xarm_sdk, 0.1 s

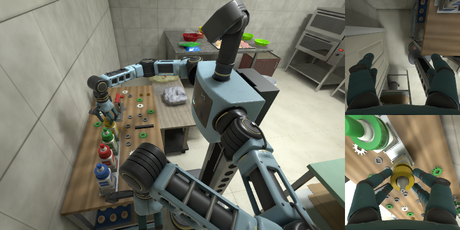R 552 -179 1018, 0 0 -100, 85 -53 0, 40, tips 18 -28 131, 19 29 131, -19 29 131, -19 -28 131. L 362 341 1140, 0 0 -100, 0 -100 0, 112, tips 19 66 131, 19 -66 131, -19 -66 131, -19 66 131. Base. Camera 350 501 1628, -17 -73 -66, -98 18 5
right.set_servo_cartesian([552.4, -178.6, 1017.9, -180.0, 0.0, 57.9])
right.set_gripper_position(306)
right.move_thumb(18.5, -27.9, 130.7)
right.move_index(18.6, 28.6, 130.6)
right.move_middle(-18.6, 28.8, 131.0)
right.move_ring(-18.6, -28.4, 130.9)
left.set_servo_cartesian([361.7, 341.3, 1139.7, 180.0, 0.1, 0.0])
left.set_gripper_position(850)
left.move_thumb(18.6, 66.1, 131.0)
left.move_index(18.6, -66.1, 131.0)
left.move_middle(-18.6, -66.1, 131.0)
left.move_ring(-18.6, 66.1, 131.0)
base.move(0.0, 0.0, 0.0)

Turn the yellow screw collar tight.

right.set_servo_cartesian([552.4, -178.5, 1018.4, -179.9, 0.0, 92.9])
right.set_gripper_position(314)
right.move_thumb(18.5, -28.0, 130.8)
right.move_index(18.6, 28.9, 130.6)
right.move_middle(-18.6, 29.2, 131.1)
right.move_ring(-18.6, -28.1, 130.9)
left.set_servo_cartesian([361.8, 341.2, 1139.7, 180.0, 0.1, 0.0])
